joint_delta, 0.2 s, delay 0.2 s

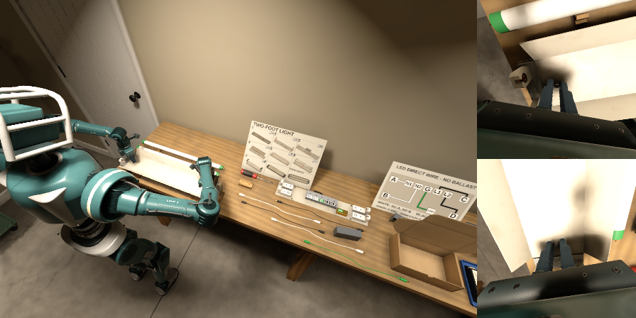R joints 49 69 -68 106 -108 78 -60, 397 -360 50, 0 -1 -100, 99 11 -1, 14. L joints 73 42 -96 110 -108 78 46, 394 151 54, -1 0 -100, -41 -91 0, 14. Torso joints 489. Base. Camera -146 -749 1050, 61 24 -76, 38 -92 1

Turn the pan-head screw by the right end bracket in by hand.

R515498479495507496052499 L470502536499487520908500 B500500500
